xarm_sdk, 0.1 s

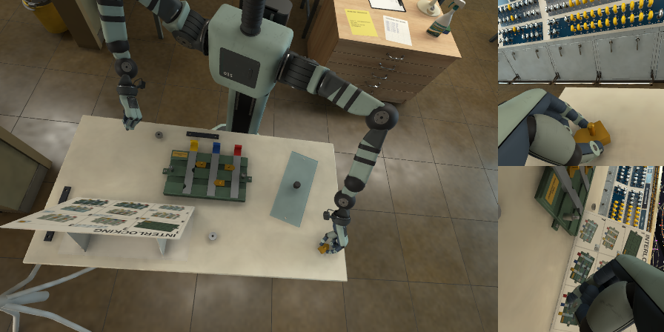R 432 -295 130, 57 -30 -76, 46 89 0, 0, tips 17 37 68, 14 41 105, 5 36 62, -8 34 56. L 531 541 16, 51 -30 -81, -54 -84 -3, 10, tips 13 -23 104, 13 -54 105, 5 -37 57, -9 -34 51. Base. Camera 761 193 923, -42 -3 -91, -36 93 13
right.set_servo_cartesian([432.4, -295.3, 130.0, -179.9, 40.2, 152.8])
right.set_gripper_position(0)
right.move_thumb(17.5, 36.7, 67.7)
right.move_index(14.4, 40.6, 104.7)
right.move_middle(4.9, 36.4, 62.3)
right.move_ring(-8.4, 33.6, 55.8)
left.set_servo_cartesian([530.9, 540.9, 16.3, -178.2, -36.1, -33.9])
left.set_gripper_position(106)
left.move_thumb(12.8, -22.7, 104.4)
left.move_index(12.6, -54.2, 105.3)
left.move_middle(5.4, -36.6, 56.6)
left.move_ring(-8.6, -33.6, 50.7)
base.move(0.0, 0.0, 0.0)

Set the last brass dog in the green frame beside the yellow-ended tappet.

right.set_servo_cartesian([432.3, -295.3, 130.0, -180.0, 40.2, 152.7])
right.move_thumb(17.4, 36.7, 67.7)
right.move_index(14.1, 40.4, 105.1)
right.move_middle(5.7, 36.7, 62.9)
right.move_ring(-8.2, 33.4, 56.4)
left.set_servo_cartesian([530.2, 534.1, 23.9, -178.3, -36.1, -34.4])
left.set_gripper_position(0)
left.move_thumb(13.8, -34.3, 101.6)
left.move_index(15.0, -42.2, 102.2)
left.move_middle(5.4, -36.6, 55.1)
left.move_ring(-8.6, -34.6, 48.7)
